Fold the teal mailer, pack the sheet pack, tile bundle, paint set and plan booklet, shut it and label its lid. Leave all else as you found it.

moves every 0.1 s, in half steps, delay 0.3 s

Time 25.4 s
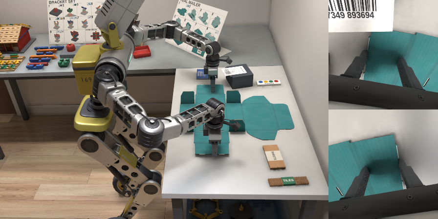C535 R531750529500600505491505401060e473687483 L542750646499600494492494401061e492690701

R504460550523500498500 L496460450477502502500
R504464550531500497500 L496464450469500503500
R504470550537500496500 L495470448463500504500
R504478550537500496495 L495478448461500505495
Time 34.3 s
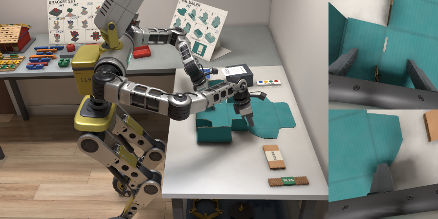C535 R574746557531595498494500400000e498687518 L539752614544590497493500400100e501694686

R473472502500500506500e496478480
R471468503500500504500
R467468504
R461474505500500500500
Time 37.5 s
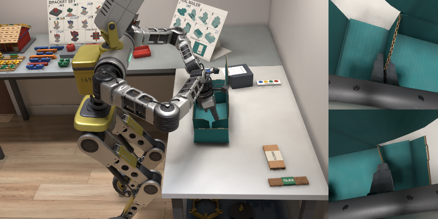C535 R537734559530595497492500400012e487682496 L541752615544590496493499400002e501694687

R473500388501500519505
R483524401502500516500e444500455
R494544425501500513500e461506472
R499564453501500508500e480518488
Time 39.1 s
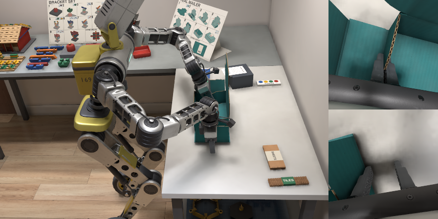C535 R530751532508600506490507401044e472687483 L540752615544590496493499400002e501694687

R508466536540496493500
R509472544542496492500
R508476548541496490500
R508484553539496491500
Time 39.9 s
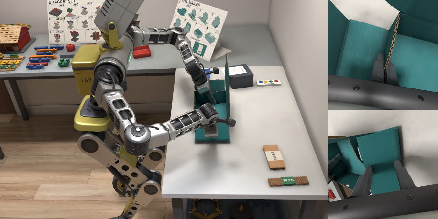C535 R532739547515579559499560420044e462689477 L541752615544590496493499400002e501694687

R496496545497500497500
R500500556484502493500
R504498554475506491500
R508498542465508488500
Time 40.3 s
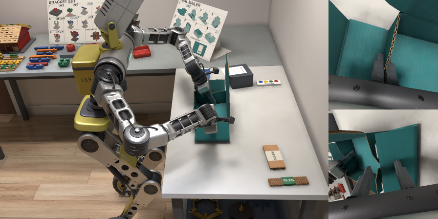C535 R532735553518573566502567426045e462690477 L541752615544590496493500400002e501694687

R508504527461508487500
R510508513458510486500
R511512506458514486500
R512514504460516486500
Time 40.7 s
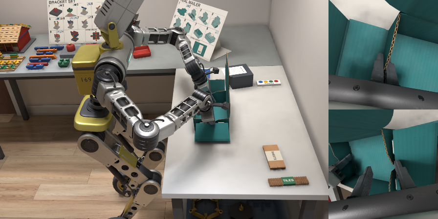C535 R533735563526583549504550413045e469689481 L541752615544590496493500400002e501694687

R511516502462514485493
R509522496466514483500e539496539
R510530492468514485491 L499512503
R508538486470516488500
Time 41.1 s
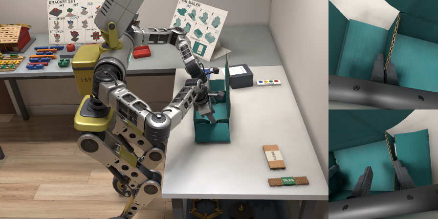C535 R535737564539590519499522402044e479687488 L541752615544590497493500400002e501694687

R507536484470516490500
R500526478473516491500
R494528472474516495516
R487524466477514496500
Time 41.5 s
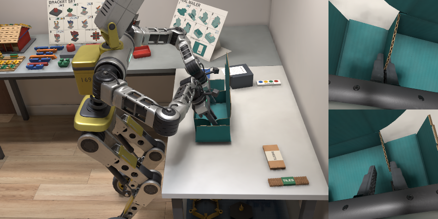C535 R536743563550586493489499401029e487687497 L541752615544590497493500400002e501694687

R482520464480512499500
R486516471489508500500
R491518482
R496518489
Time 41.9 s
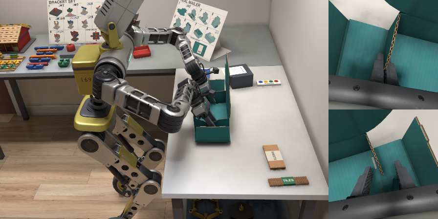C535 R536745556553580472478481404045e490689502 L540752615544590497493500400002e501694687

R495520493
R497528497
R497538499
R496546501
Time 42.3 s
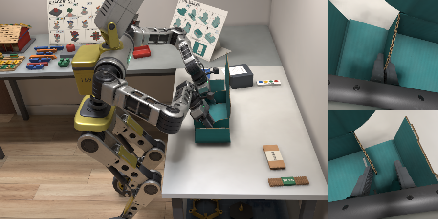C535 R535746553553578468475478406045e490690502 L540752615544590497493500400002e501694687

R492552501
Re497516503
R493536503
R494528502
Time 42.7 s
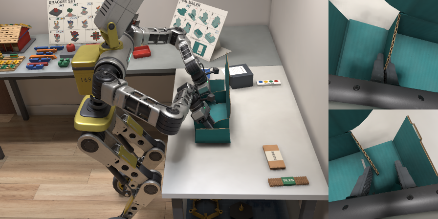C535 R536748552554578467475477406046e489691502 L540752615544590497493500400002e501694687

hold
hold
R494534502
R494542502
hold
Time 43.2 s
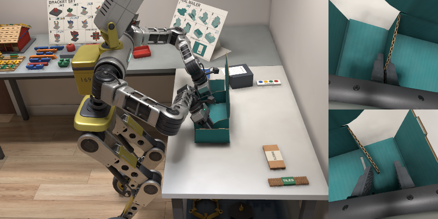C535 R535750552553579468475479406044e489691502 L540752615544590496493500400002e501694687

R494542502
hold
hold
R494512502
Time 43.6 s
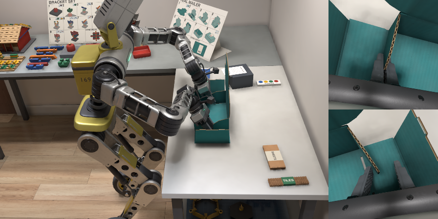C535 R535750552554578469475479405043e489692501 L540752615544590496493500400002e501694687

R494486502
R496484500
R500492496
R500514496
R501530497e499508503
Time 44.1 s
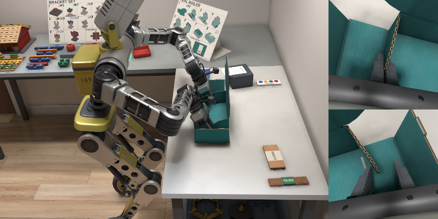C535 R534750553552579469475479405045e489691501 L540752615544590496493500400002e501694687

R499540498e500510504
R499546498
R499546498
hold
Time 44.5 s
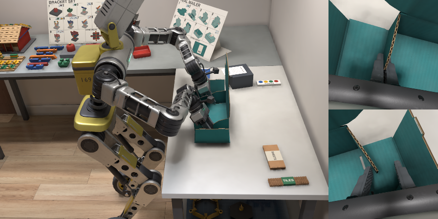C535 R534750552553579468475478406045e489691501 L540752615544590496493500400002e501694687

R499546496
hold
R499540496
R499514496
R499486496
R499482496
